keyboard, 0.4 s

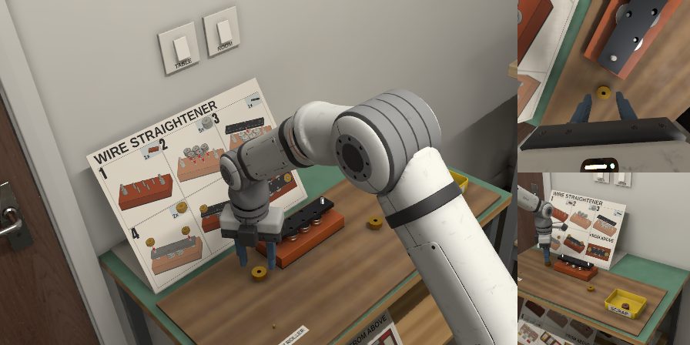R -78 768 804, 0 100 1, 97 0 -23, 45. Camera 825, -6 57 82, 100 10 0

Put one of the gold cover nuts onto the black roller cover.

> f1
